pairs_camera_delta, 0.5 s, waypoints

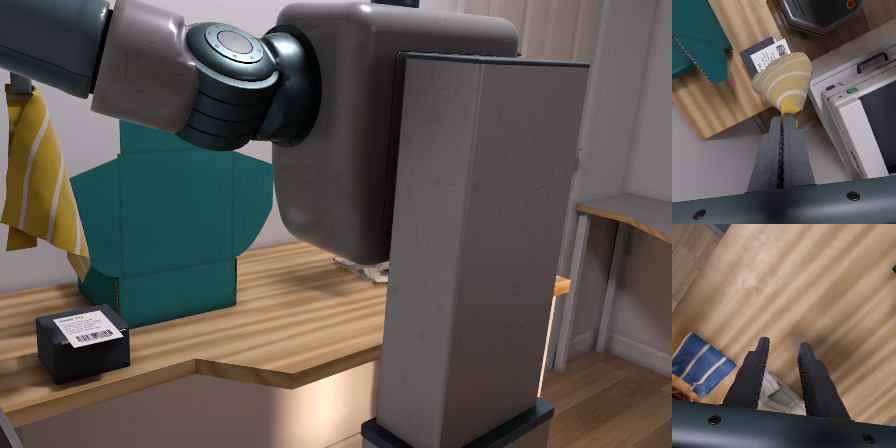R 34 -32 1354, -6 96 27, -95 -14 29, 34. L -434 -193 893, -7 96 28, 36 28 -89, 2. Base. Camera 547, 6 -96 -27

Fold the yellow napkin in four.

R: position x=+0 y=+0 z=+0 rotation rx=+0.1 ry=+0.0 rz=+0.1 | L: position x=+1 y=+0 z=+0 rotation rx=+0.0 ry=+0.1 rz=-0.1 grip=+3 | base forward=+0 left=+0 turn_left=+0.0
